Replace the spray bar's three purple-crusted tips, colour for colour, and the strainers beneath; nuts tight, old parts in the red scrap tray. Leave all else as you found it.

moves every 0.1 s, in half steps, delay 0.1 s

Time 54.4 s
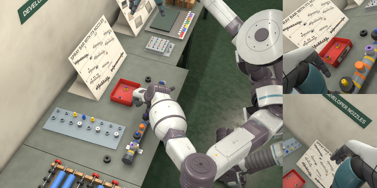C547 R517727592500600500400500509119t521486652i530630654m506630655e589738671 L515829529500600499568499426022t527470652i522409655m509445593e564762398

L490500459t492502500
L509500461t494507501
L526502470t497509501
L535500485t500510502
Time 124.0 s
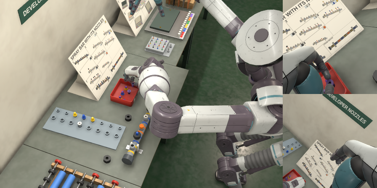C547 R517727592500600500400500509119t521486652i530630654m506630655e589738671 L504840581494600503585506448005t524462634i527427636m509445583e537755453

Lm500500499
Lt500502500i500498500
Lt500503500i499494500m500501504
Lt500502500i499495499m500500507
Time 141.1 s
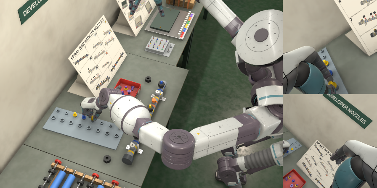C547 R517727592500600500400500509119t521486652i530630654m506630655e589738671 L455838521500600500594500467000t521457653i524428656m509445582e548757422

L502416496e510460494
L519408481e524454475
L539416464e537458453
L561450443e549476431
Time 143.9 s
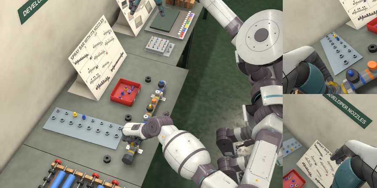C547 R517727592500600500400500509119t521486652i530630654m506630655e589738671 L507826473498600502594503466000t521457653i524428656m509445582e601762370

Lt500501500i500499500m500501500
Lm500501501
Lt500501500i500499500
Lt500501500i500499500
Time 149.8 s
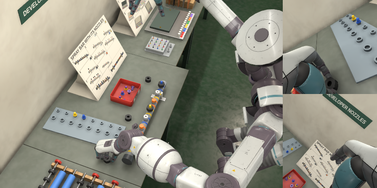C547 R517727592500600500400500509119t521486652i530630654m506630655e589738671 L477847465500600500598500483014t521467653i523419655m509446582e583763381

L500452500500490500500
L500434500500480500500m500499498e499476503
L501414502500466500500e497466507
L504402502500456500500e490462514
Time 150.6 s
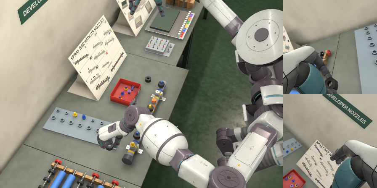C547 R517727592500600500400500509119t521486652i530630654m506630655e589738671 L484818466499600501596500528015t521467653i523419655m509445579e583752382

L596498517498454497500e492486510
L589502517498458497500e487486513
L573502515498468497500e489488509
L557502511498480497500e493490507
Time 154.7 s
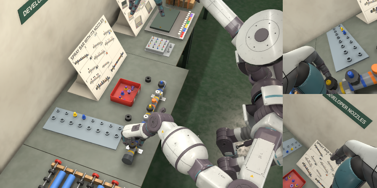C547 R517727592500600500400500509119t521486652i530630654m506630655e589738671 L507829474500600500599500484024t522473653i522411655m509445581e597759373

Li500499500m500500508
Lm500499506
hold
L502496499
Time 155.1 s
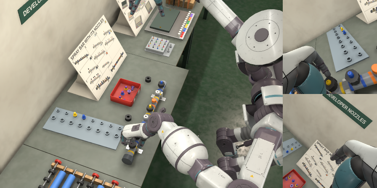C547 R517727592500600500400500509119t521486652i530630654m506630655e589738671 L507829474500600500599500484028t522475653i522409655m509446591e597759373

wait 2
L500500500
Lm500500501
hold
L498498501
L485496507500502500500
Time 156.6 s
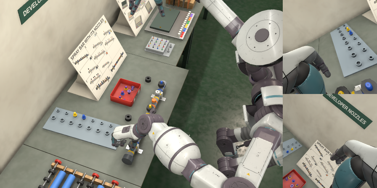C547 R517727591500600500400500509119t521486652i530630654m506630655e589738671 L495828471501600500599499486028t516476653i522409655m509445593e590756377

L502500541t508495500
L522502535501496502500t508500501
L534504521500494500500t505505501
L539504501t503508502
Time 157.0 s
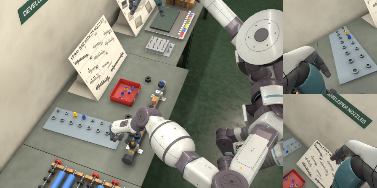C547 R517727592500600500400500509119t521486652i530630654m506630655e589738671 L496827479500600500599500488017t524464652i522409655m509445593e586756379

L538504485500496500500t500511502e525500484
L527504468500496500500t496512502
L514504458500496500500t491513501
L493504455t489510501
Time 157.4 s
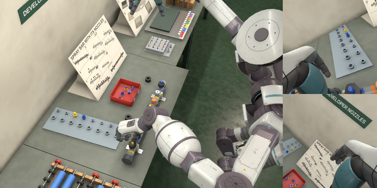C547 R517727592500600500400500509119t521486652i530630654m506630655e589738671 L502828477500600500600500491027t533475654i522409655m509445593e592757376

L474504459500498500500t488502500
L462502477500498500500t489494499
L458502498500496500500t493490499
L465500520t498489499
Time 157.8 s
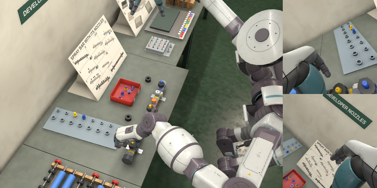C547 R517727591500600500400500509119t521486652i530630654m506630655e589738671 L497828470500600500600500493037t517485654i522409655m509445593e592758375

L476500534498496501500t502489499e462482526
L497500540t507491500
L516500540500496500500t510496500
L532502527t512503501
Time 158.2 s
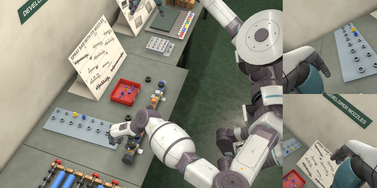C547 R516727591500600500400500509119t521486652i530630654m506630655e589738671 L494828476500600500600500495019t513466651i522409655m509445593e585755380

L541504512500496500500t510509502
L541506490500494500500t506513503
L536506475t500517503
L519506459500496500500t494517503
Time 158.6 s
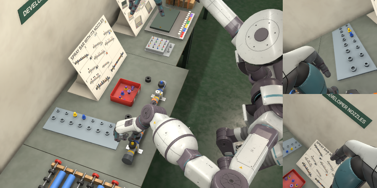C547 R517727592500600500400500509119t521486652i530630654m506630655e589738671 L501828478500600500600500498020t531467652i522409655m509445593e588756378

L500504455t491512501e530504481
L480504461500498500500t490503500
L467502474500496500500t490496499
L460502492t492491499
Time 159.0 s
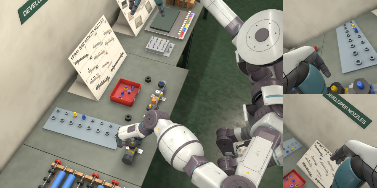C547 R517727591500600500400500509119t521486652i530630654m506630655e589738671 L500829470500600500600500500041t523488654i522409655m509445593e592757375

L461500513500498500500t496488499
L473500529500496500500t502487500
L489500538t507488500
L508502540499496503500t510495501
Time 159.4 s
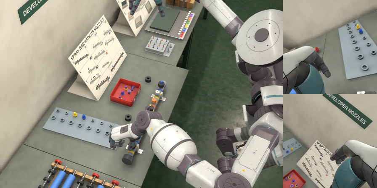C547 R517727591500600500400500509119t521486652i530630654m506630655e589738671 L493829472501600500600499503026t510474652i522409655m509445593e586756379

L527502535499494503500t513501501e486490511
L538502519t511507502
L543504501500496500500t506512502
L538506478t501514502
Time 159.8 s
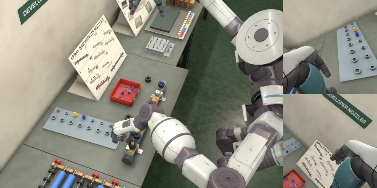C547 R517727592500600500400500509119t521486652i530630654m506630655e589738671 L498828478500600500600500505017t527464652i522409655m509445593e585755380

L529506467500496500500t496515502
L528508473t492512501
L530508488t490505500
L522506498t493499500
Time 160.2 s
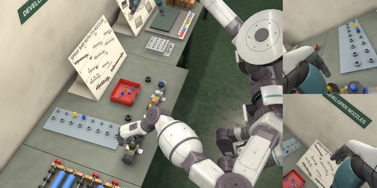C547 R517727591500600500400500509119t521486652i530630654m506630655e589738671 L505830473499600500600501507033t526480654i522409655m509445593e591758376

Lt497496500
Lt499495500
hold
L500500500502498499500t500498500i500503500
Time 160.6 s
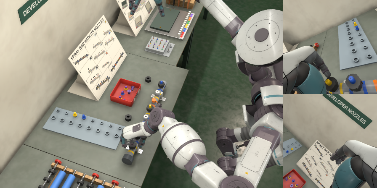C547 R517727592500600500400500509119t521486652i530630654m506630655e589738671 L507830474500600500600500507030t522477654i522409655m509445593e592758376

L500498500502486499500i500502500e489486509
L499498503500472500500t500492499i501508499m500500499
L499498503500466500500t500498500i500501500m499500500
L501500502499466498500t500498500
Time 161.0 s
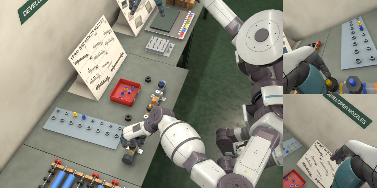C547 R517727591500600500400500509119t521486652i530630654m506630655e589738671 L507830474500600500598500521022t522472653i522414655m509445592e588756378

L500500500499478498500
hold
hold
Lt499498500i500503500
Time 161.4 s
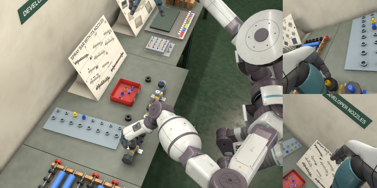C547 R517727592500600500400500509119t521486652i530630654m506630655e589738671 L507830474500600500594500533023t522473654i522412655m508445593e585755380

Lt500494500i501506500
Li501506500
Lt500494500i501506500
Lt500496499i500505499
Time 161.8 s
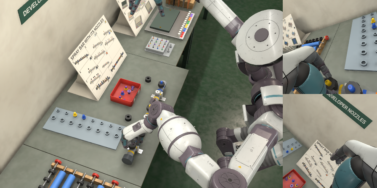C547 R517727592500600500400500509119t521486652i530630654m506630655e589738671 L507830474500600500594500533017t522469654i523416655m508445593e585755380

Lt501486496i502514496m501500497
Lt502477493i504523492m501501496
Lt502475492i504525492m500500496
L500500500500506500500t503474492i504525492m500500496
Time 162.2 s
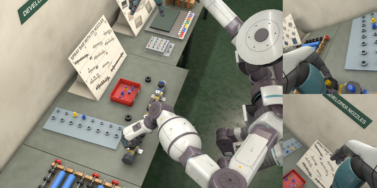C547 R517727591500600500400500509119t521486652i530630654m506630655e589738671 L507830474501600500594500533014t521466653i524419654m509446590e585755380

L500500500500530500500m500500496
L500500500500558500500m500500496e550510466
L500500500501572502500m500500496
L500498500501574502500
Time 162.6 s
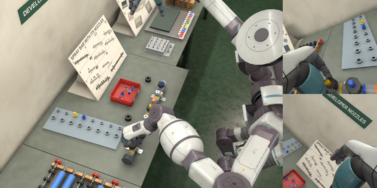C547 R517727592500600500400500509119t521486652i530630654m506630655e589738671 L507830474501600499600499505013t521466653i524419655m509445585e593757375

L500500500501574502500m500500496
L500500500502572499500e537508479
L501500497502570499500
L499500498502566499500t503477493i503524492m500499498
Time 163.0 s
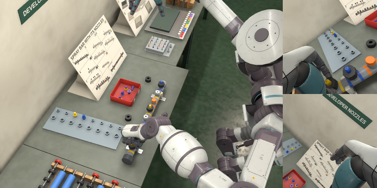C547 R517727592500600500400500509119t521486652i530630654m506630655e589738671 L507830474500600499589499453013t521466653i524419655m509445580e600760371

L500498500502548499500t501489497i501512497m500499499
L500498500502522499500t499500500i501500500m500500501
L500500500502506499500i501500500
Lt498500500i501500500
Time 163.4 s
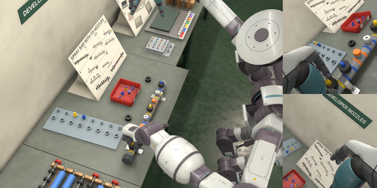C547 R517727591500600500400500509119t521486652i530630654m506630655e589738671 L507830474500600499572500431016t523467653i523417655m509445580e600761370

Lt498500500i500500499
L500500500t498501500i500499500
Lt498505500i499496500m500500501
Lt499507499i499494500m500501506
Lm500500507
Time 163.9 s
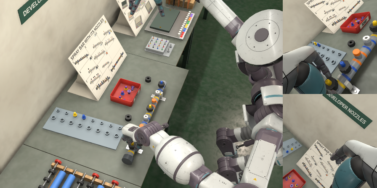C547 R517727592500600500400500509119t521486652i530630654m506630655e589738671 L507830474501600500572499431023t521472653i523412655m509446583e600761370

Lt500502500i499498500m500500508
Lm500500506
Lm500500504
Lt501499500m500500503
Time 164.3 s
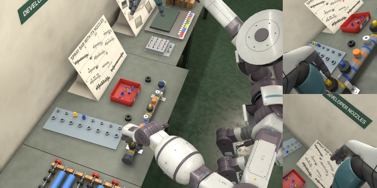C547 R517727592500600500400500509119t521486652i530630654m506630655e589738671 L507830474501600500572499431026t521474653i522410655m509446592e600761371

hold
hold
L500500500501488502500i500501500
L500500500501474502500e503492501
L502500499500468500500
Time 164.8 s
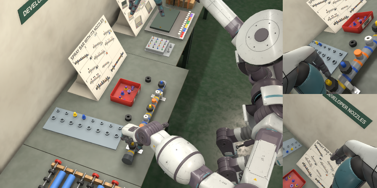C547 R517727591500600500400500509119t521486652i530630654m506630655e589738671 L507830474500600500578500438025t521474653i522410655m509446593e601760370

L501498502500468500500
L501500502500468500500
L500500500500466500500
L500500500500450500500e483510506
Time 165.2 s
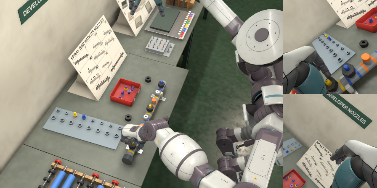C547 R517727592500600500400500509119t521486652i530630654m506630655e589738671 L507830474500600500591500459025t521474653i522410655m509446593e600760371

L501500502500430500500
L501500502500418500500
L499500503498410501500e429482545
L499500503497430499500
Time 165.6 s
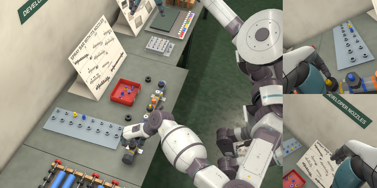C547 R517727591500600500400500509119t521486652i530630654m506630655e589738671 L507830474500600502599500515025t521474653i522410655m509446593e590760376

L498500501496466500500t500499500i500501500
hold
hold
hold
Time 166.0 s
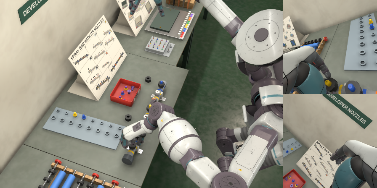C547 R517727591500600500400500509119t521486652i530630654m506630655e589738671 L507830474500600500595500530024t522473653i522411655m509446593e586758379

Lt500501500i500501500
Lt500497500i501504500
Lt500496500i501506500
hold
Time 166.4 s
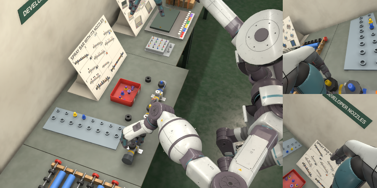C547 R517727592500600500400500509119t521486652i530630654m506630655e589738671 L507830474500600500596500529020t522471653i523414655m509446593e586758379

Lt499496500i500505500
Lt500497500i500501500
Lt500501500i500502500
Lt501491498i502511497m500500498
Lt501481495i503521494m500501496
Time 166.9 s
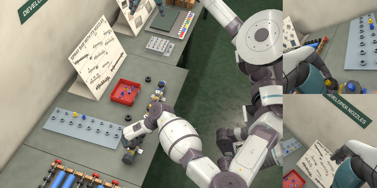C547 R517727592500600500400500509119t521486652i530630654m506630655e589738671 L507830474500600500596500529016t522469653i523417655m509446593e586758379

Lt501479494i503522493
Lt501478494i503523493m500500496
L501498502500518500500t501477493i504523492m500500496
L500498500500542500500m500500496
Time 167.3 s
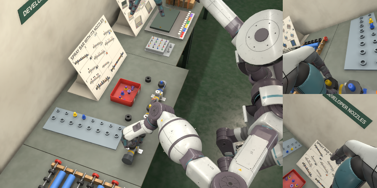C547 R517727592500600500400500509119t521486652i530630654m506630655e589738671 L507830474500600499597500525013t522467653i523419654m509446587e587759378

L500498500500560500500m500500496e551510468
L500498500502566499500
L500498500502566499500m500500496
L501498502503566501500
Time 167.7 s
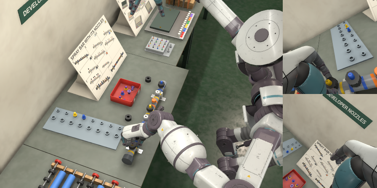C547 R517727591500600500400500509119t521486652i530630654m506630655e589738671 L507830473501600499598499481014t526466653i523418654m509446583e596761372

L501498502503566501500t496478494i504524492m500499497e533506484
L501498502503566501500
L501500497500566500500t493479494i505526492m500499498
L496500490500566500500t496480494i503521493m500499499
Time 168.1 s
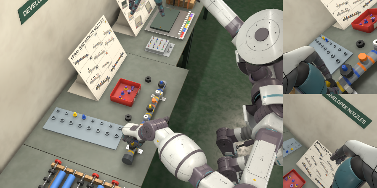C547 R517727592500600500400500509119t521486652i530630654m506630655e589738671 L507830475500600499578500438011t530464652i523420654m509445580e600762370

Re499500498 L495500492502550499500t496491498i501511497e497498502
Lt497502500i499500500m500501501
L495500492500506500500t495502500i500499500m500501501
Lt494502500
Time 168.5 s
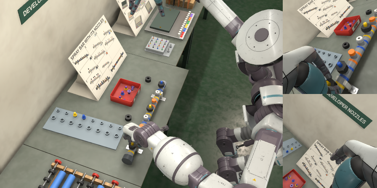C547 R517727592500600500400500509119t521486652i530630654m506630655e589738671 L507829475499600500562501422014t532467653i523418655m509446580e600762370

Lt496500500i500501499
Lt498500500i500501499
Lt497504500i499497500m500500502
Lt494506500i499494500m500500507
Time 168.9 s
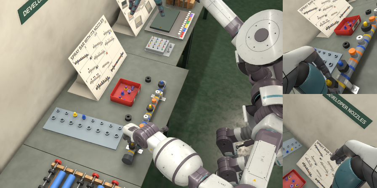C547 R517727591500600500400500509119t521486652i530630654m506630655e589738671 L507830474499600500562501422018t529469653i523416654m509446580e600762370

Lt492506500i499493500m500500507
Lt495503500i500496500m500500508
Lt498500500m500500506
Lm500500505
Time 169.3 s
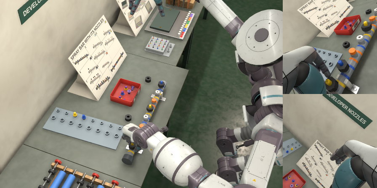C547 R517727592500600500400500509119t521486652i530630654m506630655e589738671 L507830474500600500562500422026t522474653i522410654m509446590e600762370

hold
Lt499500500
hold
L500484500
L500458500499498498500i499499500
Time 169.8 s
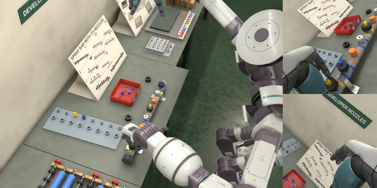C547 R517727592500600500400500509119t521486652i530630654m506630655e589738671 L507829474500600500562500422025t521474653i522410654m509446593e600762370

L486440509500494500500t500497500i500502500
L465436527500488500500t500493500i500506500
L441450545500484500500t500490500i501509500e443462536
L423476558499482498500t500500501i500500501e423462551
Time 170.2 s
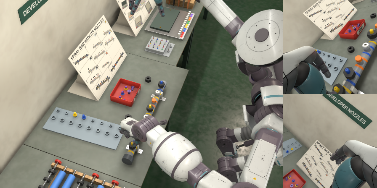C547 R517727591500600500400500509119t521486652i530630654m506630655e589738671 L502817477500600500567500426019t521469653i522413654m509446593e593757375

L415494563500482500500t501494499i501506499m500500498e417470560
L412502567500482500500t500501500i500501500m499500500e415472568
L414500566501482502500t500496500i501505500e421476569
L414498566499482503500t500501500i500500501e424482571
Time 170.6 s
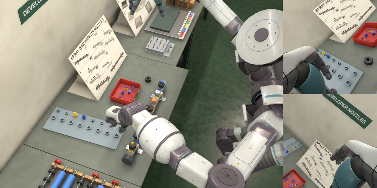C547 R517727592500600500400500509119t521486652i530630654m506630655e589738671 L484816491502600500576499435013t522465653i523418654m508446592e575751389

L413498564499482503500t500490498i501509498m500500499e426482578
L411502566499482503500t500499500i500501500m500500501e432484579
L411502566499482503500t500496499i500505499m501500500e435490581
L413502564499482503500t501489497i502512497m500500497e437490587
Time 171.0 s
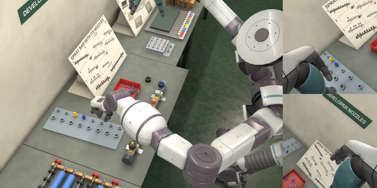C547 R517727592500600500400500509119t521486652i530630654m506630655e589738671 L466816505502600500584499446006t522461652i524422654m508446592e560748406

L415510563499482503500t500499500i500502500m500499500e441496590
L418524561500482504500t499505502i499494502e444510587
L432550550500482504500e453522575
L451572535499484503500m500500501e467528556
